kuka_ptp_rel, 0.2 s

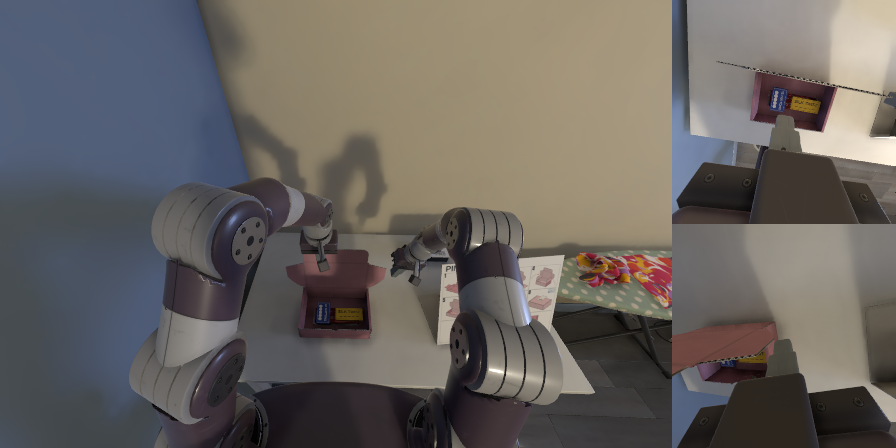R joints 9 26 36 82 33 32 -39, 504 -195 967, 17 27 -95, 5 -96 -27, 0. L joints -21 19 5 106 -5 40 25, 451 51 1101, 17 -1 -99, 0 -100 1, 0. Torso joints 770. Base. Camera 24 1 1651, 73 1 -69, 2 -100 0

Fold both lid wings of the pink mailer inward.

R: PTP_REL {A1 -0.02, A2 0.01, A3 0.02, A4 -0.01, A5 0.02, A6 -0.05, A7 -0.01}
L: PTP_REL {A1 0.22, A2 5.33, A3 -1.98, A4 -8.08, A5 -0.61, A6 4.01, A7 -0.14}
